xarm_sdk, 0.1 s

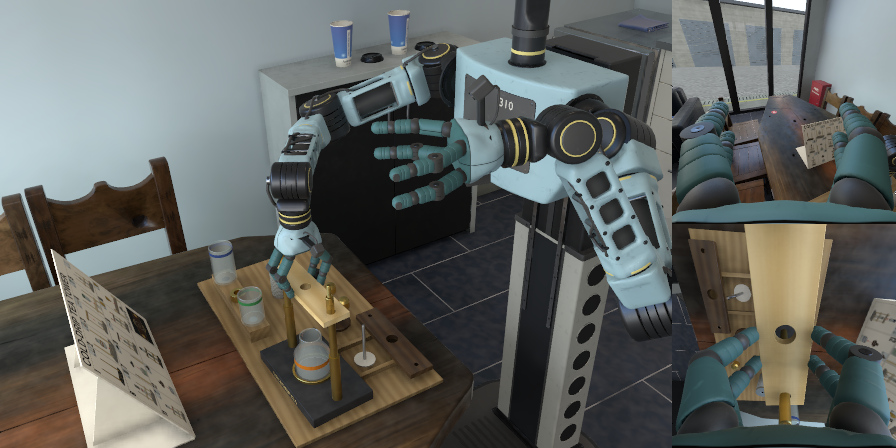R 516 -72 253, 1 0 -100, 100 7 1, 49, tips 19 -32 130, 19 34 131, -19 34 131, -19 -32 131. L 518 271 645, 93 -37 -7, -37 -93 2, 112, tips 19 66 131, 19 -66 131, -19 -66 131, -19 66 131. Base. Camera 900 886 992, -38 -77 -51, -88 47 -6
right.set_servo_cartesian([516.0, -72.4, 253.1, 179.6, -0.1, 94.0])
right.set_gripper_position(375)
right.move_thumb(18.7, -31.5, 130.1)
right.move_index(18.6, 33.9, 130.9)
right.move_middle(-18.6, 33.7, 131.1)
right.move_ring(-18.6, -31.9, 130.8)
left.set_servo_cartesian([517.9, 271.0, 645.0, 160.4, -85.7, -2.2])
left.set_gripper_position(850)
left.move_thumb(18.6, 66.1, 131.0)
left.move_index(18.6, -66.1, 131.0)
left.move_middle(-18.6, -66.1, 131.0)
left.move_ring(-18.6, 66.1, 131.0)
base.move(0.0, 0.0, 0.0)

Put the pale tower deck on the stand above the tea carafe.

right.set_servo_cartesian([515.3, -72.8, 209.3, 179.4, -0.2, 94.1])
right.set_gripper_position(261)
right.move_thumb(18.7, -6.5, 123.0)
right.move_index(18.6, -6.0, 115.9)
right.move_middle(-18.6, -5.3, 116.1)
right.move_ring(-18.6, 5.2, 116.8)
left.set_servo_cartesian([517.7, 270.9, 645.1, 161.1, -85.8, -2.8])
left.move_index(18.6, -66.2, 131.0)
left.move_middle(-18.6, -66.2, 131.0)
base.move(-0.1, -0.1, 0.0)
